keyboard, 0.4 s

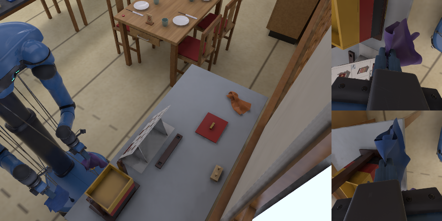R -613 1308 366, 37 90 -24, -76 45 48, 3. L -468 1308 588, 37 90 -24, -76 44 48, 8. Base. Camera 1531, 0 82 58, 100 0 0

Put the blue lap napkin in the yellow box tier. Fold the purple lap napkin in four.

R> x3 L> x4
